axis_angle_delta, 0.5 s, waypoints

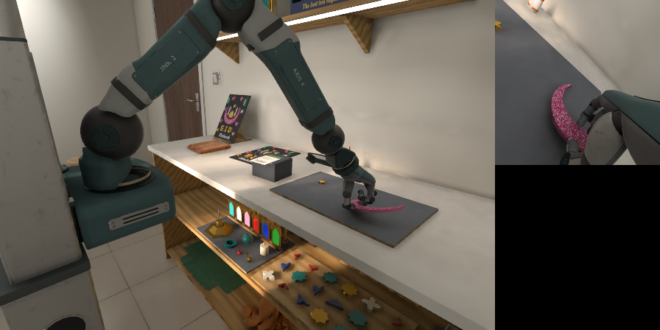R 576 -284 29, -4 -12 -99, 94 -34 0, 14, tips 17 26 106, 18 67 108, 6 44 66. Base. Camera -72 -582 379, 61 73 -32, 76 -65 -2

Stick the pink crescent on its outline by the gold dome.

position: 4.4 12.4 4.3; rotation: 0.47 -0.21 0.86 8.2; gripper: 0.0; thumb: 0.0 0.2 -0.1; index: 0.1 -0.4 -0.2; middle: 0.0 0.1 -0.2
base: 0.0 0.0 0.0
